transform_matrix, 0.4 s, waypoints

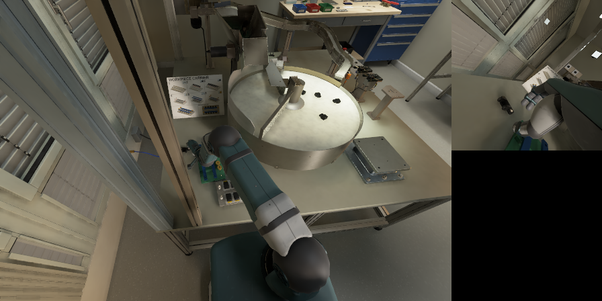R 700 309 69, 40 18 -90, 82 38 43, 36, tips 15 21 125, 24 73 125, 7 72 125. Base. Camera 15 167 919, 62 -5 -79, -8 -100 0
matrix: -0.416 0.818 0.396 0.700 0.909 0.376 0.179 0.309 -0.003 0.435 -0.900 0.069; gripper: 0.036; thumb: 0.015 0.021 0.125; index: 0.024 0.073 0.125; middle: 0.007 0.072 0.125
base: 0.000 0.000 0.000

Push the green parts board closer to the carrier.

matrix: -0.415 0.818 0.398 0.700 0.910 0.374 0.180 0.309 -0.002 0.437 -0.900 0.058; gripper: 0.064; thumb: 0.015 0.004 0.125; index: 0.024 0.090 0.125; middle: 0.007 0.089 0.125
base: 0.000 0.000 0.001
